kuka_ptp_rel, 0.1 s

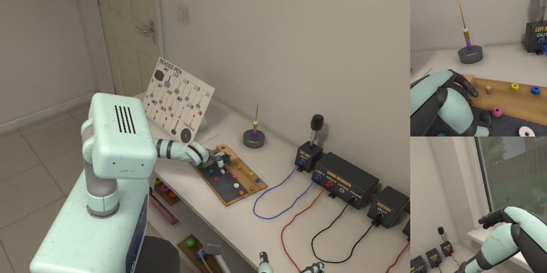R joints -1 130 36 137 -144 32 -28, 433 -112 438, 36 82 -44, 93 -30 21, 81, tips 13 -10 103, 18 89 104, 3 90 105. L joints -36 49 24 130 34 -69 128, 310 529 47, 56 -11 -82, -20 -98 0, 17, tips 14 -19 90, 14 -60 92, 5 -37 62. Torso joints 224. Base. Camera 318 -456 981, -8 78 -62, 99 10 0

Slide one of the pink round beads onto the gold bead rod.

L: PTP_REL {A1 1.65, A2 -0.61, A3 -1.66, A4 -1.14, A5 -1.35, A6 0.05, A7 -0.07}
L: GRIP(17.8)
